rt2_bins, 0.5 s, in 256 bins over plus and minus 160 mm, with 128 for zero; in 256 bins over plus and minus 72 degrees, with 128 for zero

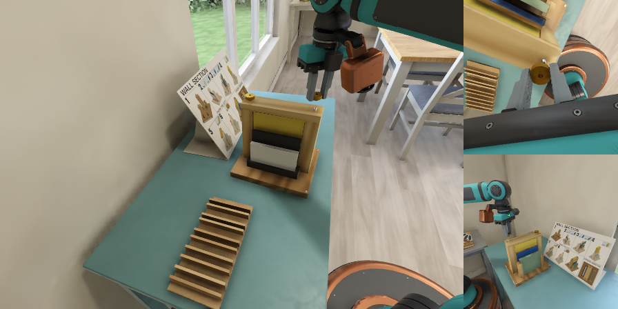R 441 -283 292, 0 0 -100, -80 -61 0, 26. Camera 396 282 581, 36 -65 -67, -90 -42 -7

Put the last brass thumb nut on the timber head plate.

0 127 128 121 128 128 129 227
